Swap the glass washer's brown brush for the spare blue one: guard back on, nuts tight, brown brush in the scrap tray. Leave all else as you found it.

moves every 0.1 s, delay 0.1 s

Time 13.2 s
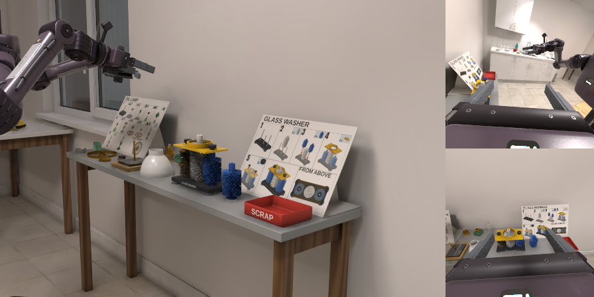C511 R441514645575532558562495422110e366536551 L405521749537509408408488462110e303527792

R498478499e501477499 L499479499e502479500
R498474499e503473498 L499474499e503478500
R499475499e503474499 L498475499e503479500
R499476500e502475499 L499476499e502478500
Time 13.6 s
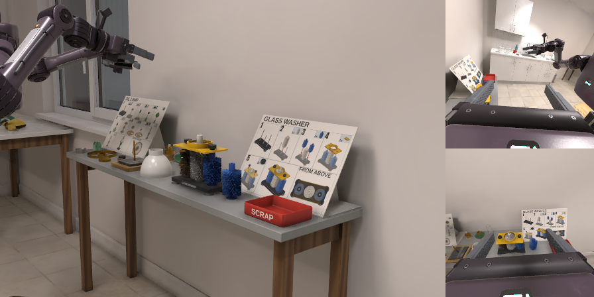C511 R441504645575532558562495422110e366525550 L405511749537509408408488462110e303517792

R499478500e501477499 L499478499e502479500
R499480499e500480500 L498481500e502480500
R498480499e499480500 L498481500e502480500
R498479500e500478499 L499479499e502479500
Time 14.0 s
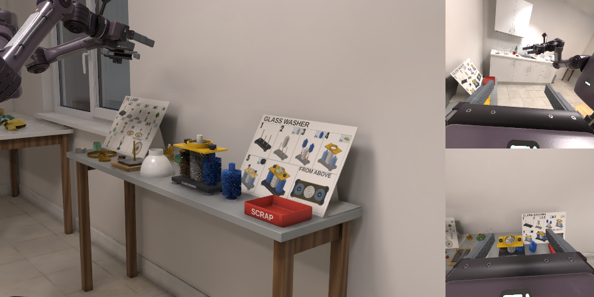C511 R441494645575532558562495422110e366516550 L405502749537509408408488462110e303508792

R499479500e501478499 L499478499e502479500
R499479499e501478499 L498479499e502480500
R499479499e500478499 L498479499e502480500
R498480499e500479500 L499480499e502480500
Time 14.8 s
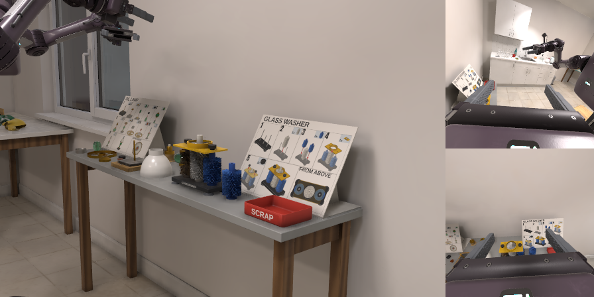C511 R441476645575532558562495422110e367498550 L405483749537509408408488462110e303490792

R498482499e499481500 L499482499e502481500
R499485499e498485501 L498485499e502482500
R499491500e498490501 L498491499e501487499
Re499495500
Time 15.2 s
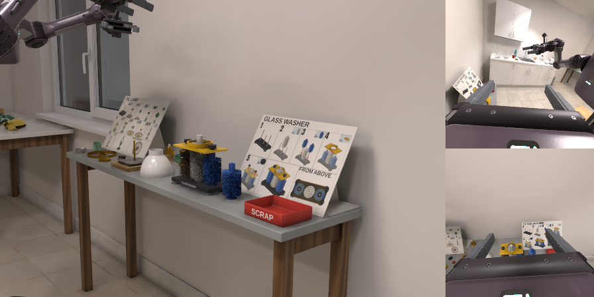C511 R441470645575532558562495422110e366492551 L405477749537509408408488462110e303483792

hold
hold
hold
hold
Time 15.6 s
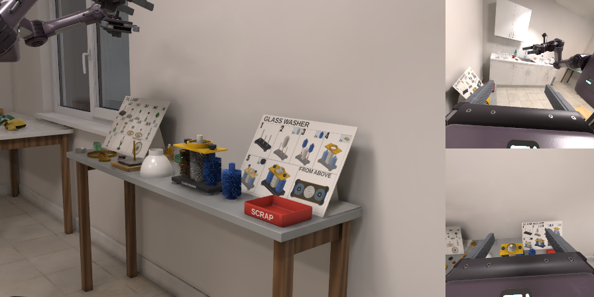C511 R441470645575532558562495422110e366492551 L405477749537509408408488462110e303483792

B501499500
B504495502
B509489506
B515481509
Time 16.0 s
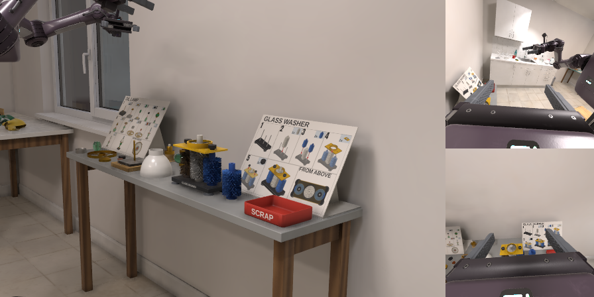C511 R442470646575532558563494422110e369492550 L406477749538509408409488461110e305483791

B520474512
B526468514
B530463517
B534458520
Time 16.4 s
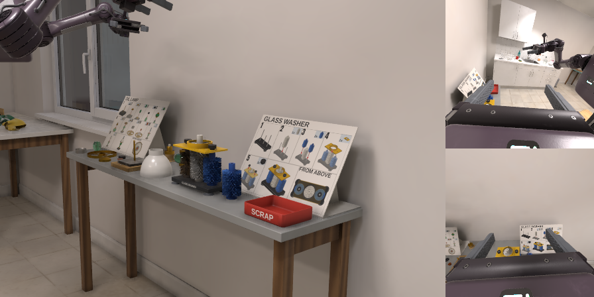C511 R460470643572532561566495425110e390492545 L419477745542509410410488457110e315483783

B537454522
B539452522
B541450523
B542449524
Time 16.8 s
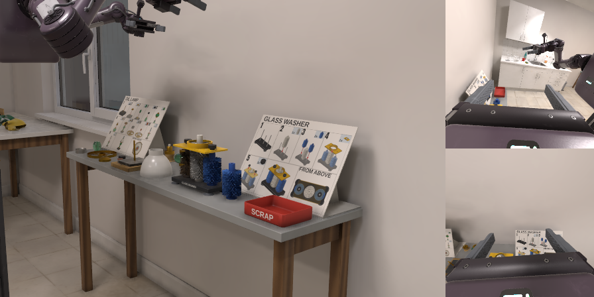C511 R485470642568532566571495430110e422492539 L437477740548509413414488451110e331483771

B543448525
B542449524
B540451523
B538453522
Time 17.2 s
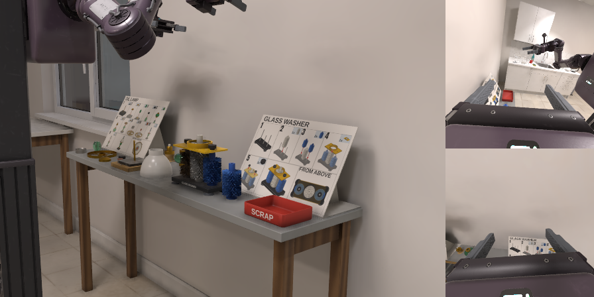C511 R513471642562533571576495436110e458492535 L458477737555510417418488445110e349483759

B535457520
B531461518
B527467516
R496498500 B522473513
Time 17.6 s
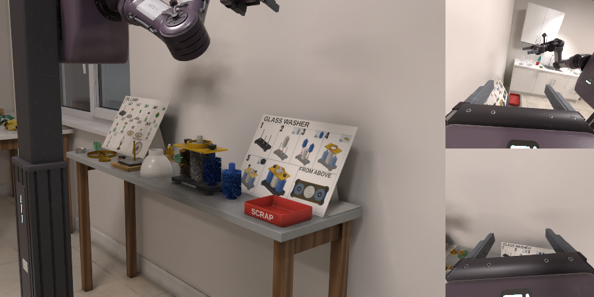C511 R535471644558532575580495440110e485492534 L474477735559510420421488440110e363483752

B517479509
B511486506
B505493504
hold
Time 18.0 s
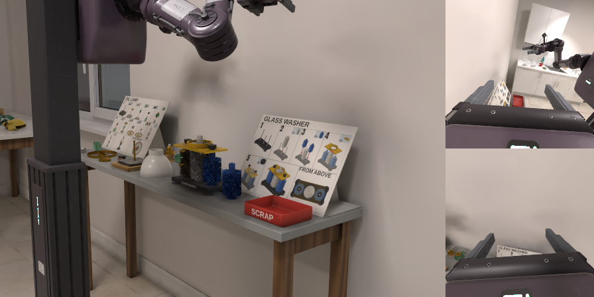C511 R542471645556533576581495442110e495492534 L480477735561510421422488438110e368483749

L496499500
hold
hold
hold
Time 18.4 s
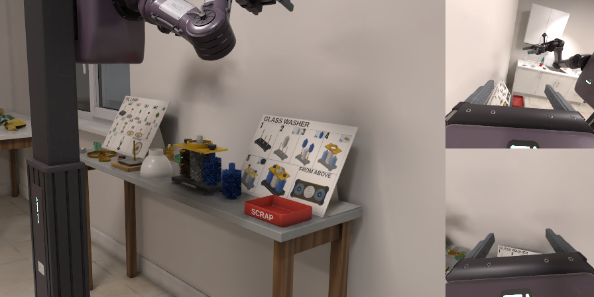C511 R541470645556532576581495442110e495492534 L478477736561509421422488438110e369483749

hold
hold
hold
hold
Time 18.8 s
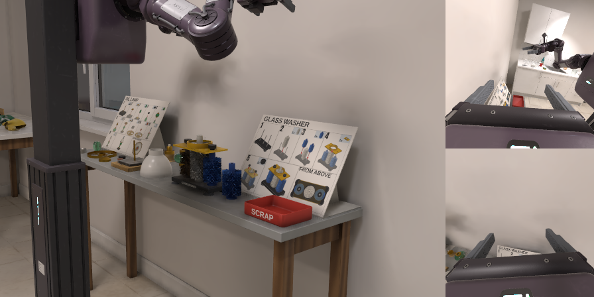C511 R542470645556532576581495442110e495492534 L479477735561509421422488438110e369483749

hold
L500501498
L504504494500501501500
L510511488501502503500
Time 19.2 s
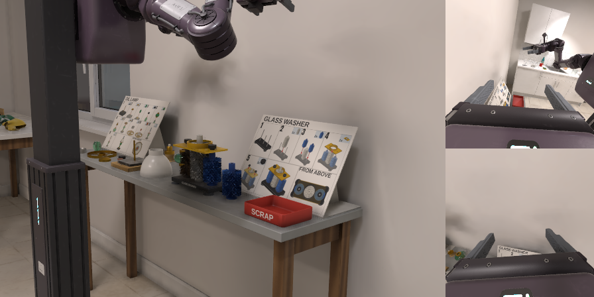C511 R542470645556532576581495442110e495492534 L480478735561510421422487439110e370483749

L516519480503503504500
L521526472504504505500
L524532464505505507500
L526539456507507508500e534500501
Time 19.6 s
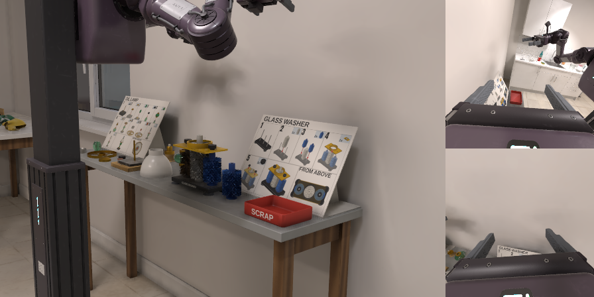C511 R542470645556532576581495442110e495492534 L489490723554519418419484443110e379485749

L525545449510508509500e537497500
L522550444514509510500e541496497
L516554441517511510500e546495494
L510557442519512510500e547492491
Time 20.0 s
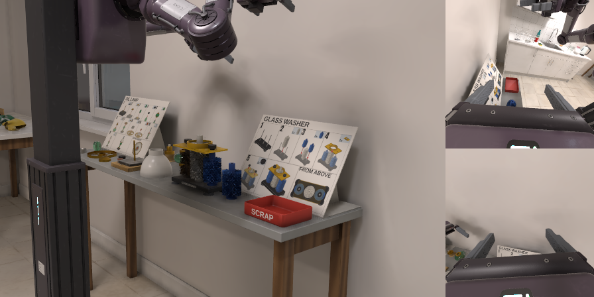C511 R542470645556532576581495442110e495492534 L500512699537542417414482452110e397483748

L503560447522513509500e547488488
L496561456525513507500e546486486
L491559467527514506500e544483482
L487556479528514505500e542480480
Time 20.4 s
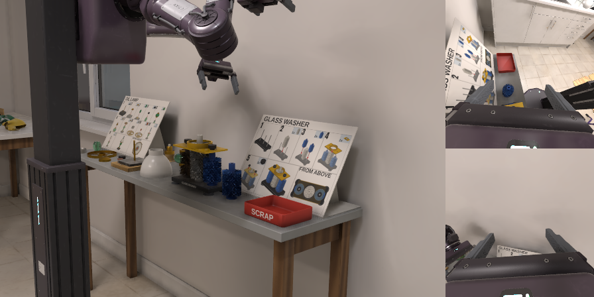C511 R542470645556532576581495442110e495492534 L500540678513574434407486465110e417477742

L486551491529513503500e539481478
L486545502528513501500e532483478
L488537512526513500500e529482478
L490530518524512500500e525484478
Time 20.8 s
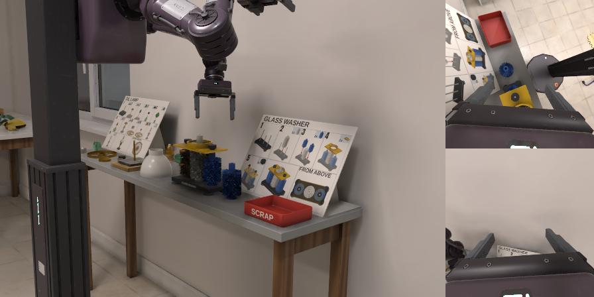C511 R542470645556532576581495442110e495492534 L494561678501595469402494481110e432469733

L493521520521510499500e521486481
L495515519518508499500e517489483
L497510516514506499500e513492486
L498505511509504499500e508496492
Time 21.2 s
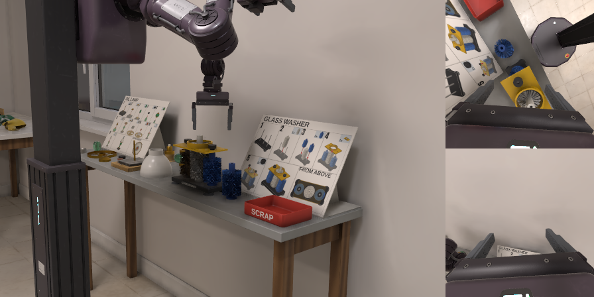C511 R542470645556532576581495442110e496492534 L493569687499600496400499493110e439464726

L498501505e504496495
Le502499497
hold
hold
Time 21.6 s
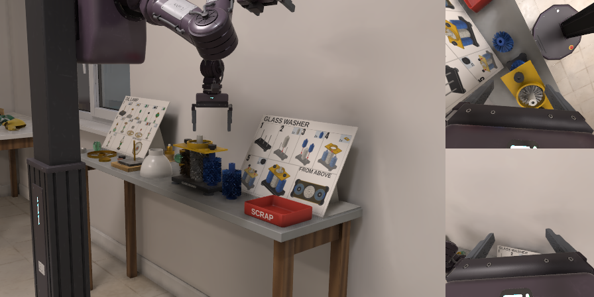C511 R542470645556532576581495442110e495492534 L493569688500600500400500495110e439463725

hold
hold
hold
L497499500
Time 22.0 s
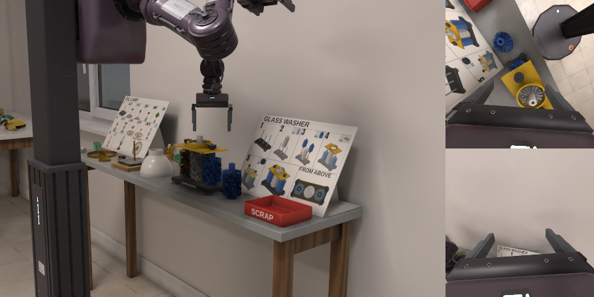C511 R542470645556532576581495442110e495492534 L493569688500600500400500495110e439463725

hold
hold
hold
hold
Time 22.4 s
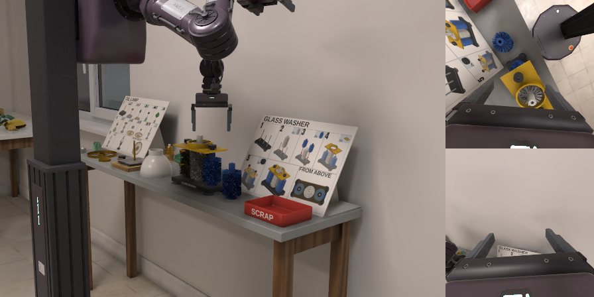C511 R542470645556532576581495442110e495492534 L492569688500600499400500495110e439463725

hold
hold
hold
hold
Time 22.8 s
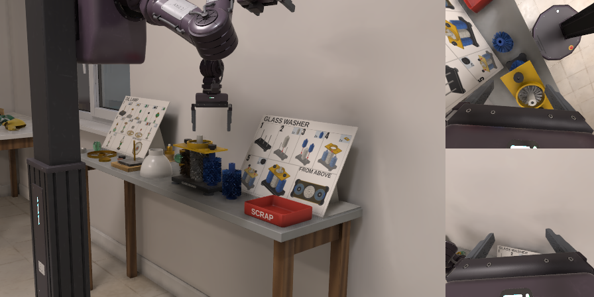C511 R542470645556532576581495442110e495492534 L492569688500600499400500495110e439463725

L499505500501500500483
L499512500501500500460
L500517500500500499460
L501519501500500499460
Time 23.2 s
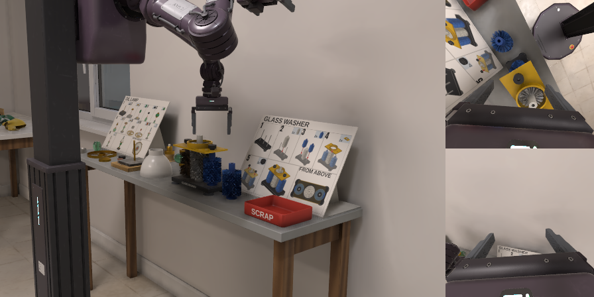C511 R542470645556532576581495442110e495492534 L493574688500600500400500495096e440466724

L500520501500500500460
L499519500500500500460
L499516500500500500471
L499514500
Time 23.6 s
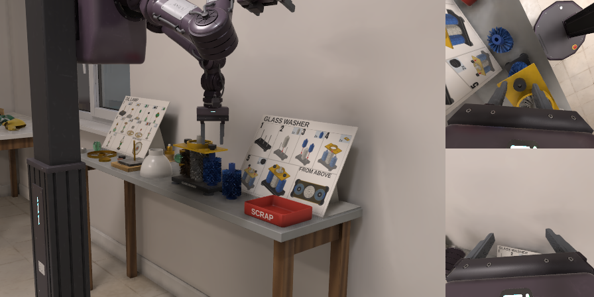C511 R542470645556532576581495442110e495492534 L493583688499600500400499495038e442471722

L498508500
hold
hold
L499499501500500499480
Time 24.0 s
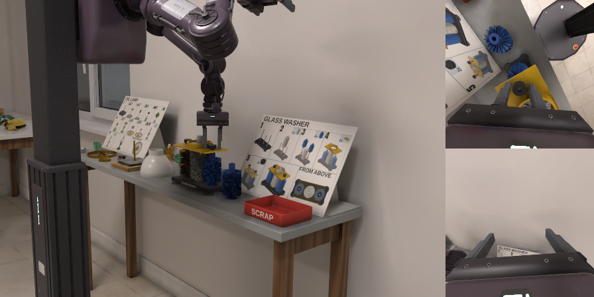C511 R542470645556532576581495442110e495492534 L493585688499600500400499495038e442473721

hold
hold
hold
hold
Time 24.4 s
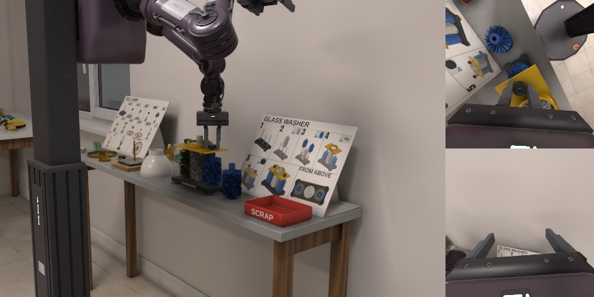C511 R542470645556532576581495442110e495492534 L493585688500600500400500495028e442473721

hold
hold
L499499500500478500500
L499499500500456500500
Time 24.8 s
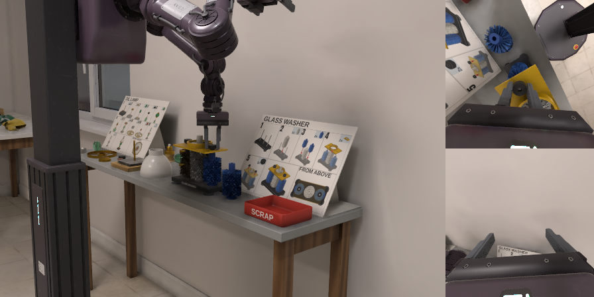C511 R542470645556532576581495442110e495492534 L493585688500600500402500481028e441474722

L499499500500449500500
L499499500500448500500
L499499500500448500500
L498499500500448500500
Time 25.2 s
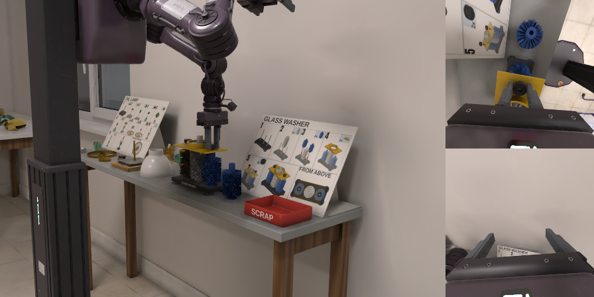C511 R542470645556532576581495442110e495492534 L493585688500600500445500416028e438482724

L498499500500449500500
L498499500500449500500
L498499500500448500500
L498499500500448500500
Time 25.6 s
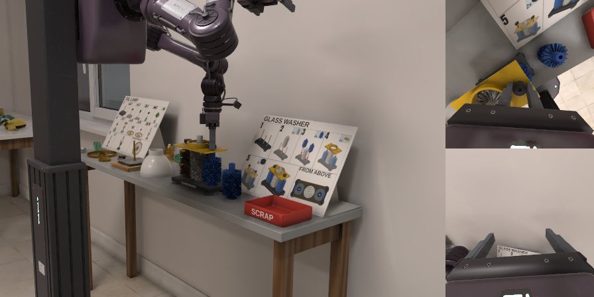C511 R542470645556532576581495442110e495492534 L493585688500600500522500402028e435488724

L498499500500449500500e498509498
L498499500500449500500e501502498
L498499500500448500500e502499498
L499499500500448500500e502500498
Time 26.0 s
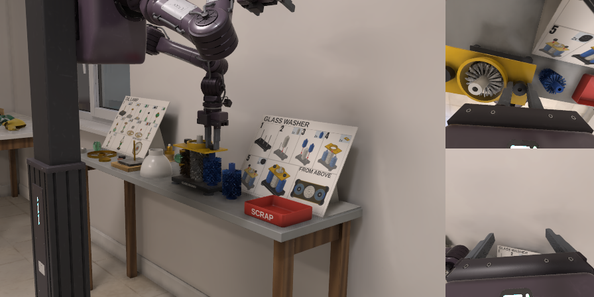C511 R542470645556532576581495442110e495492534 L493585688500600500585500447028e434490725

L499499500500448500500e503499498
L499499500500449500500e502500498
L499499500500449500500e502500498
L499499500500448500500e503498498
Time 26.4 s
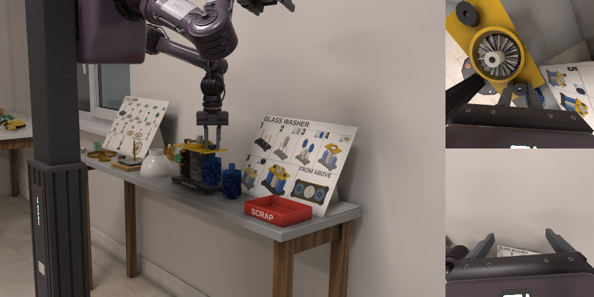C511 R542470645556532576581495442110e495492534 L493585688500600500597500524028e434490725

L499499500500448500500
L499499500500448500500e502502497
L499499500500448500500e503499497
L499499500500452500500e503497498
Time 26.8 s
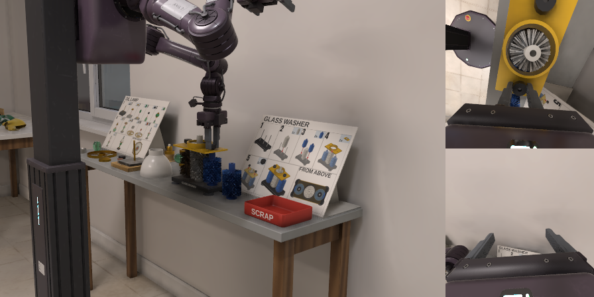C511 R542470645556532576581495442110e495492534 L493585688500600500550500587028e434491724

L499499500500471500500
L499499500500490500500
hold
hold
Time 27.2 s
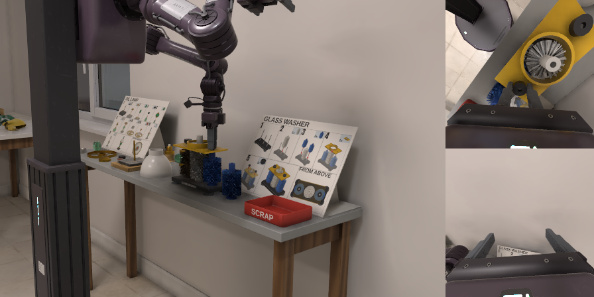C511 R542470645556532576581495442110e495492534 L493585688500600500525500597028e434490724

L499499500500501500510
hold
hold
hold
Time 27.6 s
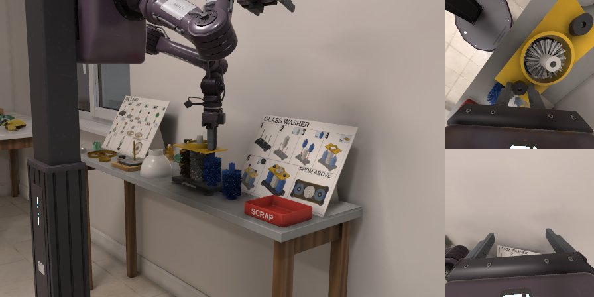C511 R542470645556532576581495442110e495492534 L493585688500600500526500597038e434490724

L498498500500501500500
L498491500500508500500
L498484500500517500500e506480503
L498488500500532500500e508475502
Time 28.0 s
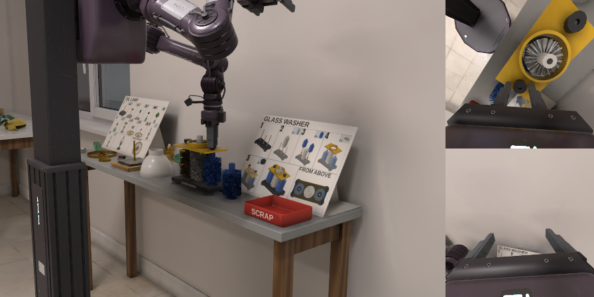C511 R542470645556532576581495442110e495492534 L493581688500600500538500592038e435486725

L498496500500546500500e509479498
L498499500500552500500e508483497
L499499500500553500500
L499499500500553500500
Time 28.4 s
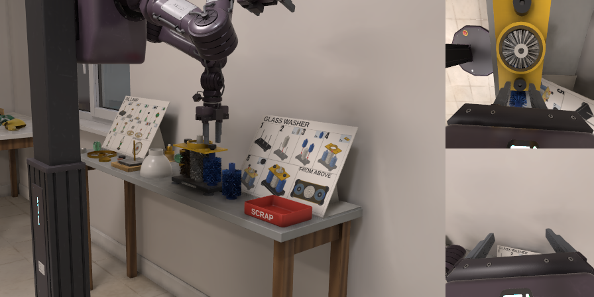C511 R542470645556532576581495442110e495492534 L493580688500600500592500540038e438478725

L498499500500553500500
L498499500500553500500
L499499500500553500500
L499499500500553500500
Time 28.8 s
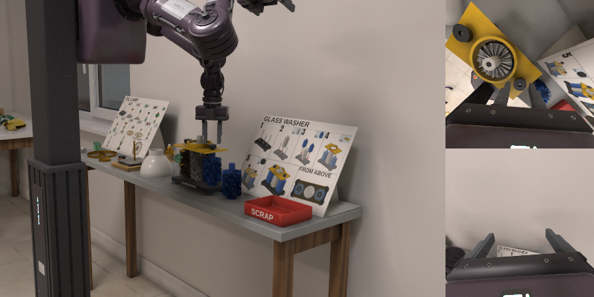C511 R542470645556532576581495442110e495492534 L493580688500600500592500460038e440472723

L499499500500553500500
L499499500500554500500
L498499501500553500500
L498500500499553500500e507484490
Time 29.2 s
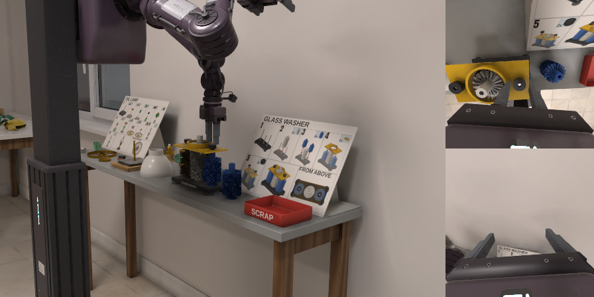C511 R542470645556532576581495442110e495492534 L493580688500600500532501405038e443465720

L499500500499553500500e506487491
L499499500500553499500e503494495
L499499501500553499500e500502500
L498499501500553500500e500504500
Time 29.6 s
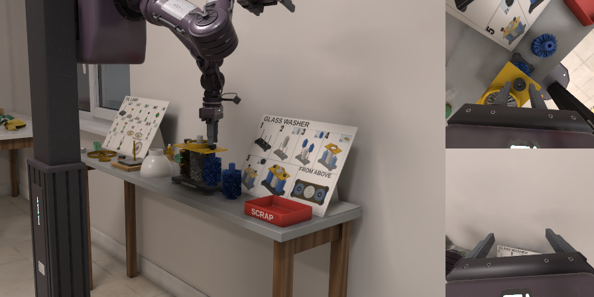C511 R542470645556532576581495442110e495492534 L493580688500600500453500412038e444461718

L498499500500553500500e501503498
L498499500500553500500e501500499
L499500500500551500500e501502499
L499508500500538500500e502509499
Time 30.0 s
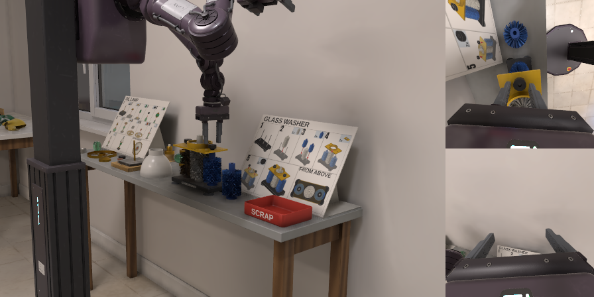C511 R542470645556532576581495442110e495492534 L493580688500600500404500474038e444462718

L498514500500523500500e502515498
L499510500500511500500
hold
hold
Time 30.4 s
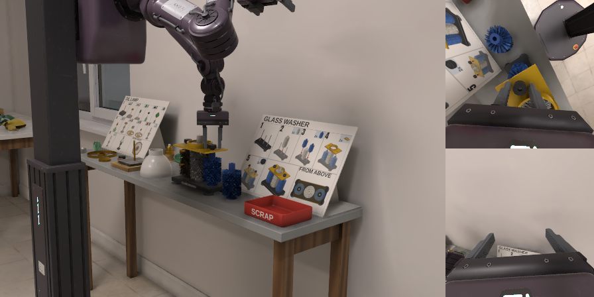C511 R542470645556532576581495442110e495492534 L493585688500600500400500495038e445465717

L498499500500500500480
hold
hold
hold
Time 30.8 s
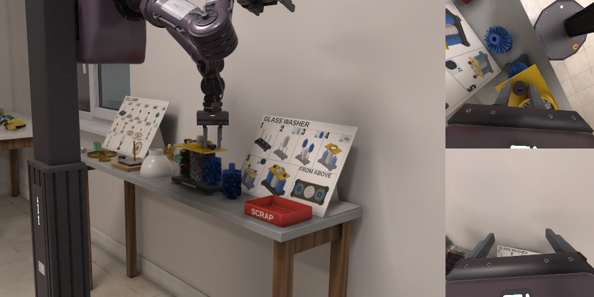C511 R542470645556532576581495442110e495492534 L493584688499600500400499495028e445465717

hold
hold
L499499501500496499500
L499499500500477499500
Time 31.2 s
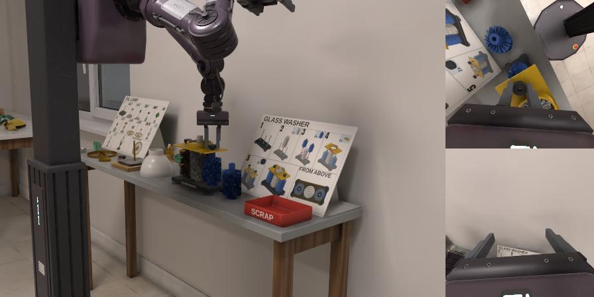C511 R542470645556532576581495442110e495492534 L493584688500600500400500493027e445465718

L499499500500458500500
L499499500500450500500
L499499500500449500500
L498499500500449500500
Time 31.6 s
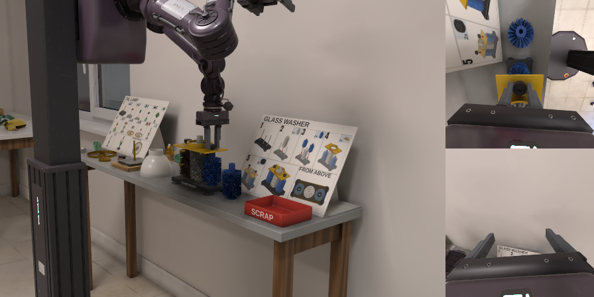C511 R542470645556532576581495442110e495492534 L493584688500600500429500429027e442472721

L498499500500448500500
L498499500500448500500
L498499500500449500500
L498499500500448500500
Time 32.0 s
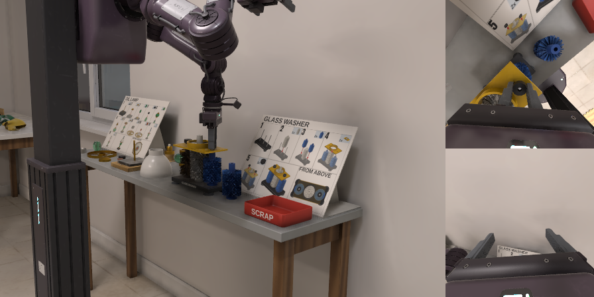C511 R542470645556532576581495442110e495492534 L493584688500600500502500400027e438480724

L498499500500448500500
L498499500500449500500
L498499500500449500500
L498499500500449500500
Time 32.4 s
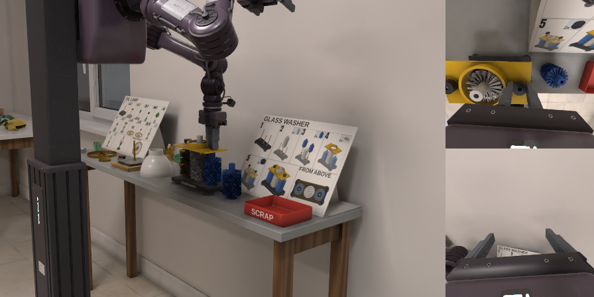C511 R542470645556532576581495442110e495492534 L493584688500600500573499431027e435487725

L498499500500448500500e498511497
L498499500500448501500e500505497
L498499500500449501500e501503497
L498499500500449501500e503499497
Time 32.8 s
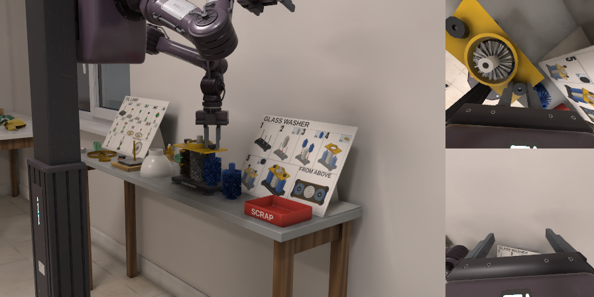C511 R542470645556532576581495442110e495492534 L493584688500600500600500504027e434491725

L498499500500448500500e503499498
L498499500500448500500e503499498
L498499500500448500500e503500497
L498499500500449500500e501501498
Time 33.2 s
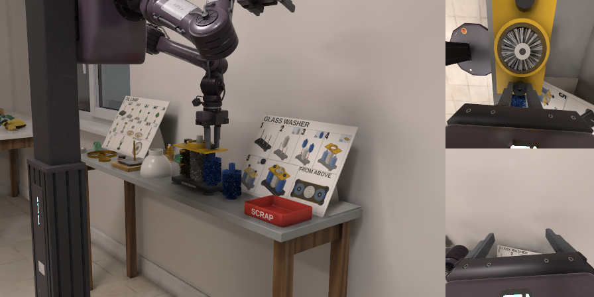C511 R542470645556532576581495442110e495492534 L493584688500600500566500575027e434490725

L498499500500452500500e501502498
L498499500500470500500
hold
hold
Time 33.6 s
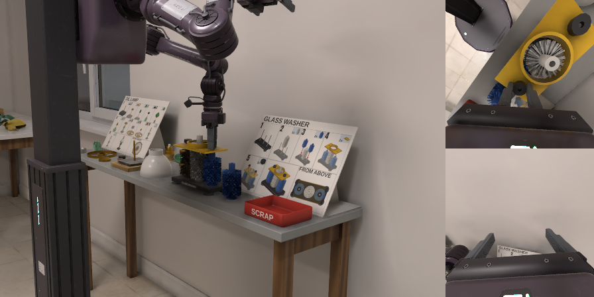C511 R542470645556532576581495442110e495492534 L493584688500600500526500597027e434491724

hold
L498499500499500500511
hold
hold
